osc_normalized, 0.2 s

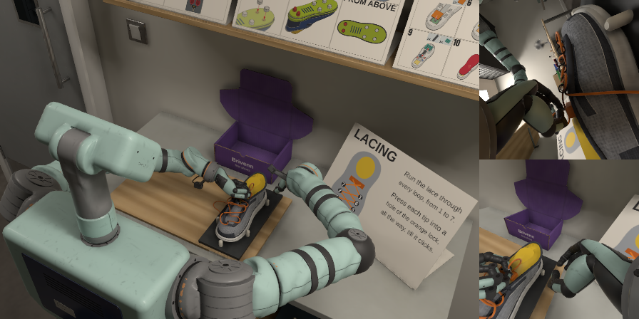R 581 -85 151, -9 54 -84, 99 2 -10, 3, tips 15 28 91, 15 51 92, 5 36 62. L 553 -11 127, 63 -66 -41, 67 73 -16, 0, tips 12 -32 90, 16 -44 92, 5 -38 53. Base. Camera -366 -492 1150, 66 37 -65, 49 -87 0

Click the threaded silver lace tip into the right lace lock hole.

[0.000, 0.000, 0.000, 0.000, 0.000, 0.000, 0.92, 0.000, 0.000, 0.000, 0.000, 0.000, 0.000, 0.000, 0.000, 0.000, 0.001, 0.000, -0.014, 0.000, 0.000, 0.000, 1.00, 0.000, 0.000, 0.000, 0.000, 0.000, 0.000, 0.000, 0.000, 0.000, 0.000, 0.000, 0.000]
